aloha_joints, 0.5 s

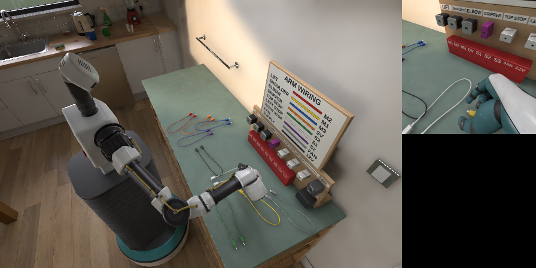R joints 12 65 81 100 -70 -2, 448 -476 108, -12 57 -81, 99 6 -10, 15, tips 15 25 124, 15 68 126, 6 43 75, -10 40 66, -21 39 59. Torso joints 350. Base. Camera -28 -839 1039, 39 57 -72, 79 -62 -6
[0.212, 1.136, 1.418, 1.747, -1.213, -0.039, 0.16, 0.015, 0.025, 0.124, 0.015, 0.068, 0.126, 0.006, 0.043, 0.075, -0.010, 0.040, 0.066, -0.021, 0.039, 0.059, 0.350, 0.000, 0.000, 0.000]

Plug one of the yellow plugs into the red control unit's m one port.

[0.231, 1.135, 1.273, 1.825, -1.227, -0.217, 0.16, 0.015, 0.025, 0.124, 0.015, 0.068, 0.126, 0.006, 0.043, 0.075, -0.010, 0.040, 0.066, -0.021, 0.039, 0.059, 0.350, 0.000, 0.000, 0.000]
